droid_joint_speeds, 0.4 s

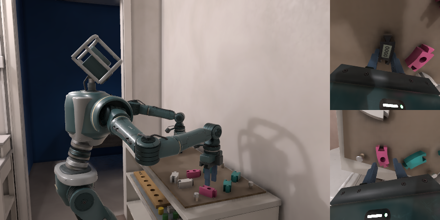R joints -17 76 22 100 -102 96 -104, 348 -523 73, 0 1 -100, 95 32 1, 44. L joints 85 0 -100 44 94 -79 24, 584 19 28, 0 0 -100, 35 94 0, 32. Torso joints 398. Base. Camera -369 -1279 512, 54 83 -14, 84 -54 0

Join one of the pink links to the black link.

[0.00, 0.00, 0.00, 0.00, 0.00, 0.00, 0.00, 0.60, 0.17, 0.08, 0.10, 0.19, 0.03, -0.19, 0.16, 0.80, 0.000, 0.000, 0.000, 0.000]
